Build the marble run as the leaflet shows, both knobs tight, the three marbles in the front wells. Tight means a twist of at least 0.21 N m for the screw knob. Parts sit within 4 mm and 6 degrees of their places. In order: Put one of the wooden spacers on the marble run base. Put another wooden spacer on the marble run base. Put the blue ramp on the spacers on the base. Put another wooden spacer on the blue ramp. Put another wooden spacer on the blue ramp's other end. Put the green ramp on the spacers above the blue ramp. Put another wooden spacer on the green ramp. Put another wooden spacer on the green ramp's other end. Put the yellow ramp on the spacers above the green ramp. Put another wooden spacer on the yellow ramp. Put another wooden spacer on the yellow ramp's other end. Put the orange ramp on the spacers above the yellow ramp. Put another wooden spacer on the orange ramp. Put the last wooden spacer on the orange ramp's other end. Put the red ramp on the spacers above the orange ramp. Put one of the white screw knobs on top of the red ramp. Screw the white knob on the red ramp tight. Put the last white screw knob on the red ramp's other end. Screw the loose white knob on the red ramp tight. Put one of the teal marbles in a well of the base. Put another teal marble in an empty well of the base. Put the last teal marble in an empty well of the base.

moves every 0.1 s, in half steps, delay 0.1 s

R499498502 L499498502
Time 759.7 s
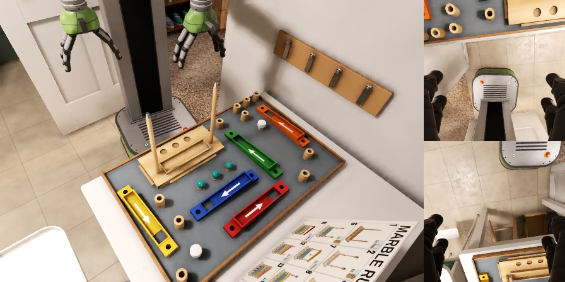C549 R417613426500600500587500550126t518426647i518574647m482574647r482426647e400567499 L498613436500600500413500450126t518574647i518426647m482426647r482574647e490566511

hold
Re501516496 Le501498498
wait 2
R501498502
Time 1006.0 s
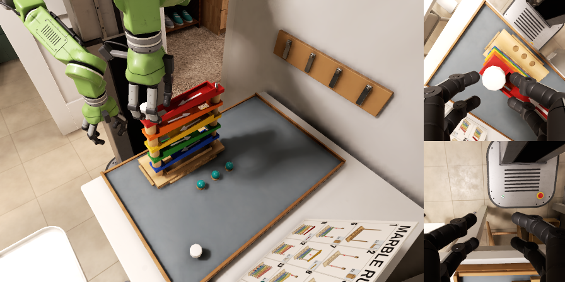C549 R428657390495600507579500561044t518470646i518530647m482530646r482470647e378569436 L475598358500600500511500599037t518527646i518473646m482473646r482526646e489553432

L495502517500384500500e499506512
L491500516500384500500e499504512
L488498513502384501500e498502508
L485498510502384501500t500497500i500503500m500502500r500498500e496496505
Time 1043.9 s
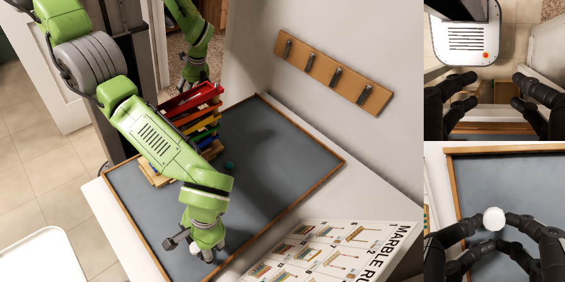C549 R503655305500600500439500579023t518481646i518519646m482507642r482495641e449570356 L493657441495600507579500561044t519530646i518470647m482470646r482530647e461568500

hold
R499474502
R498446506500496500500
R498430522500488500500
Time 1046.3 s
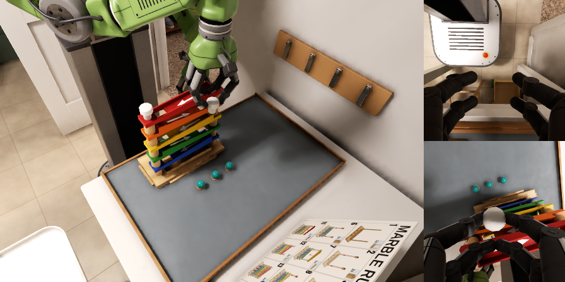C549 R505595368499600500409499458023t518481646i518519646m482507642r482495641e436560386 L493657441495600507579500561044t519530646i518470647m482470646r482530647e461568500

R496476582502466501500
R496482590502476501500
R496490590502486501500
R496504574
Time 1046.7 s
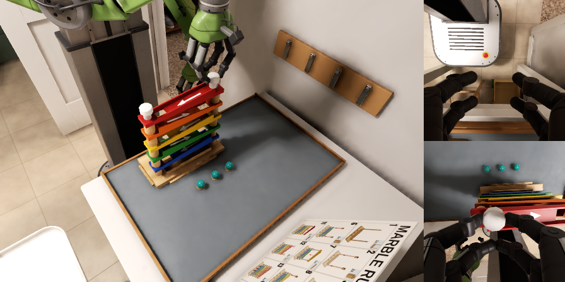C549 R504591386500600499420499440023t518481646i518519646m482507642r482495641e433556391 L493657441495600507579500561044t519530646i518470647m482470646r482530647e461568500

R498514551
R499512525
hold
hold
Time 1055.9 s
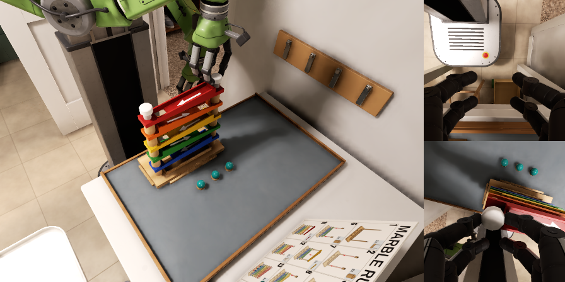C549 R505598392500600500443500418024t518479647i518519646m482512644r482487644e433561393 L493657441495600507579500561044t519530646i518470647m482470646r482530647e461568500

R498498499500508500500m500474482r500526482
R503498505500550500500t500535481i500457473m500472481r500529481
R508498508500592500500
R510498507500612500500
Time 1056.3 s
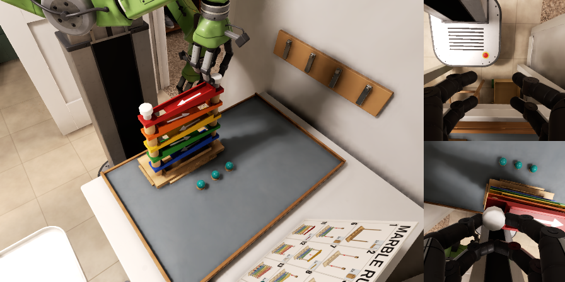C549 R506598392500600500431500427021t518481646i518518645m482504640r482495640e433560393 L493657441495600507579500561044t519530646i518470647m482470646r482530647e461568500

R513498504500618500500
R515498500500620500500
R515500498498618499500e513482499
R514500494498618499500e513494499
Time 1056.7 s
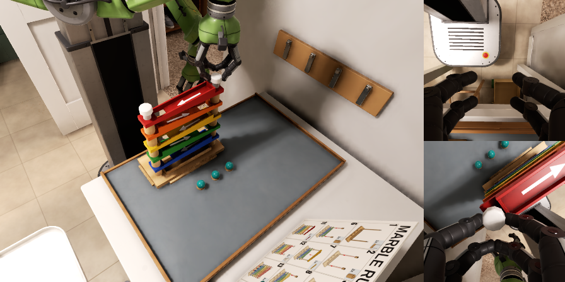C549 R509598394500600500400500504021t518481646i518518645m482504640r482495641e435554393 L493657441495600507579500561044t519530646i518470647m482470646r482530647e461568500

R511498489500618500500e513496497
R508498486500618500500e511494497
R506500485500618500500e509498496
R503500482501618498500e507500496
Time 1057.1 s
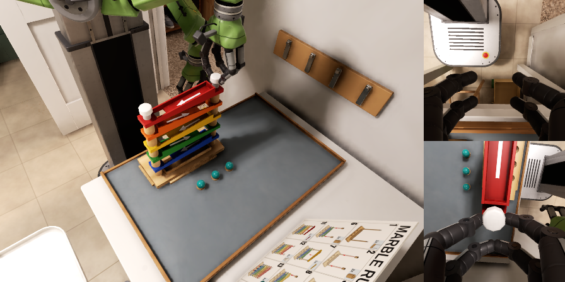C549 R513598392500600500438500579021t518481646i518519645m482504640r482495641e438552393 L493657441495600507579500561044t519530646i518470647m482470646r482530647e461568500

R499498481500618500500e503498497
R495498482500618500500e501498496
R492498483500618500500t500534482i500456472e497502497
R488498484500618500500e493504496
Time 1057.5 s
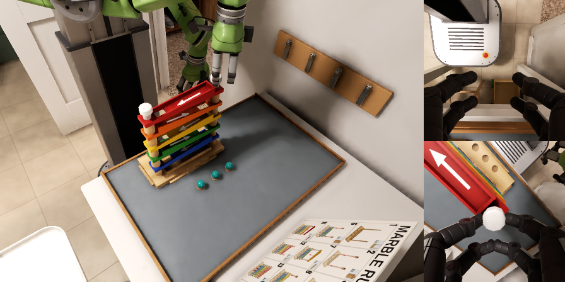C549 R514598388500600500521500598021t518482646i518519646m482504640r482495641e438552392 L493657441495600507579500561044t519530646i518470647m482470646r482530647e461568500

R485498486500616500500e488500497
R482498489500616500500e488500499
R479498492500616500500e488504499
R481498495499616502500e487506501
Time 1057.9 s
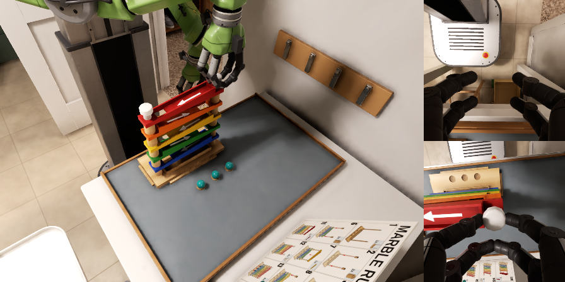C549 R511598385500600500588500547021t518482646i518519646m482504640r482495641e436553391 L493657441495600507579500561044t519530646i518470647m482470646r482530647e461568500

R480498498499616502500e487504501
R481498503500616500500e485502502
R482498505500616500500e483504501
R483498510500618500500e487504503
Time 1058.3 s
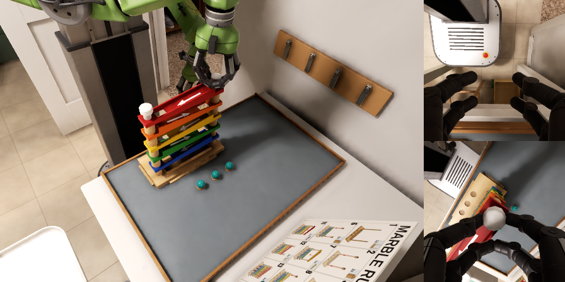C549 R508598385500600500593500463021t518482646i518519646m482504640r482495641e433554391 L493657441495600507579500561044t519530646i518470647m482470646r482530647e461568500

R486498513500618500500t501526488i500464481m500478487r500522487e487502503
R490498514500616500500t500509497i500486495m500492496r500508496e491500504
R492498514500616500500t500499500i500500501m500500501r500500501e493498502
R496498515500616500500i500501500m500501500r500499500e497496503
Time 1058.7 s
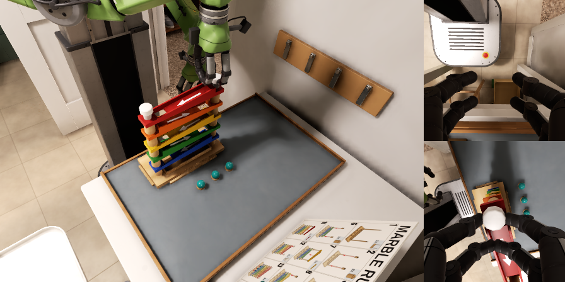C549 R505598388500600500531500405022t518481646i518519646m482505641r482494641e430555392 L493657441495600507579500561044t519530646i518470647m482470646r482530647e461568500

R498498514500602500500t500499500i500502500m500501500r500499500e501496502
R499498502500520500500t500499499i500502499m500501499r500499499
R497498489502434501500t500496499i500506500m500508501r500492501
R499498481502392501500t500494499i500506500m500514503r500486503
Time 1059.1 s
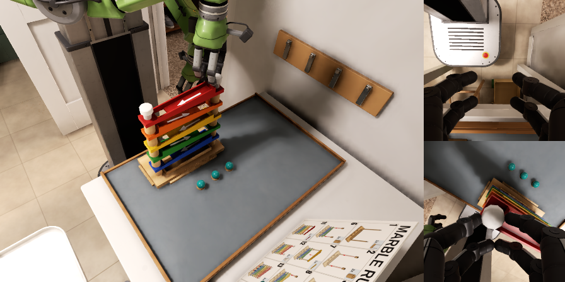C549 R505598390500600499475499403028t518478647i518521646m482507641r482492642e430555393 L493657441495600507579500561044t519530646i518470647m482470646r482530647e461568500

R501500482500384500500t500495500m500516504r500485504
R505500483500384500500t500498500m500512503r500488503e509510496
R508500486500384500500m500508502r500493502e512502495
R511500489500384500500r500496501e511496497
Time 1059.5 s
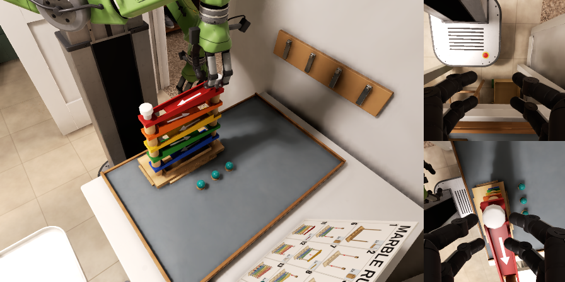C549 R505598387500600500555500416038t518472646i518527646m482522645r482477645e432557392 L493657441495600507579500561044t519530646i518470647m482470646r482530647e461568500

R515500492500384500500m500503501e513496497
R516500494500384500500t500501501e517494499
R517500499500384500500e517494499
R516498502500384500500e515496500
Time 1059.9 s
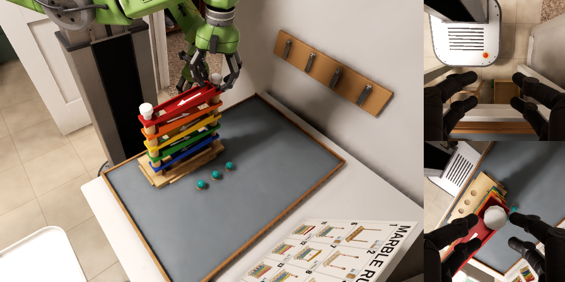C549 R508598385500600500599500488038t518473646i518527646m482526646r482474646e435557391 L493657441495600507579500561044t519530646i518470647m482470646r482530647e461568500

R513500504500382500500e515498500
R512500508500382500500e512500501
R511500513500384500500e510500503
R508498517500384500500e507500504
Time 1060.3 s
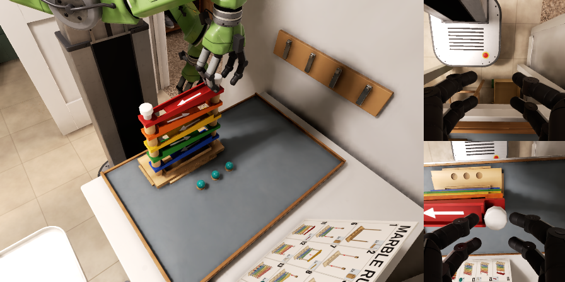C549 R512598386500600500573501568038t518473647i518527646m482527646r482474646e438556391 L493657441495600507579500561044t519530646i518470647m482470646r482530647e461568500

R504498516500384500500e503498503
R500498516502384501500e501500504
R497498518502384501500e497502503
R493500517501384498500e493502504
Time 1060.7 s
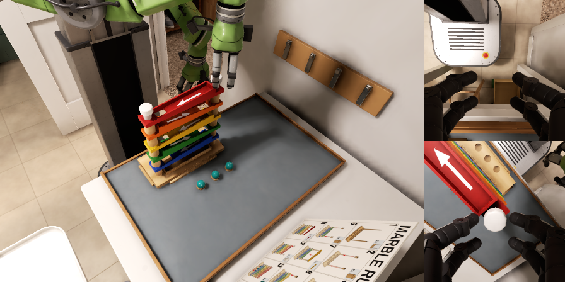C549 R513598389500600500495500600038t518473647i518527646m482527646r482474646e439556392 L493657441495600507579500561044t519530646i518470647m482470646r482530647e461568500

R490500514501382498500e490502506
R486500513500382500500e489500503
R483498510500384500500e489500503
R482500505500384500500e485502502
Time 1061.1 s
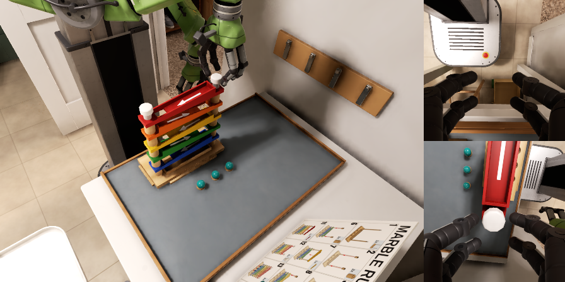C549 R512598393500600500420500560038t518473647i518527646m482527646r482474646e438556393 L493657441495600507579500561044t519530646i518470647m482470646r482530647e461568500

R481500501500384500500e483504501
R480500498500384500500e484504500
R481498495500384500500t500504499i500498500m500498500r500502500e484506498
R484500491500384500500t500509499i500492500m500492500r500508500e490516497 Le500500500
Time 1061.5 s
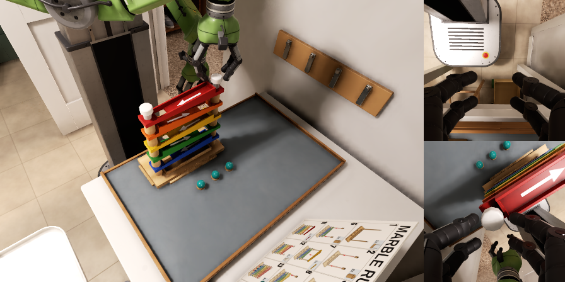C549 R508598393500600500402500478038t518473647i518527646m482527646r482474646e434557393 L493657441495600507579500561044t519530646i518470647m482470646r482530647e461568500

R486500490500392500500t500513499i500489500m500489500r500511500
R491500493500432500500t500502500i500489500m500489500r500511500
R495500495t500503499i500497499m500497499r500503499
R497500497499496502500t500515493i500480491m500482491r500518491
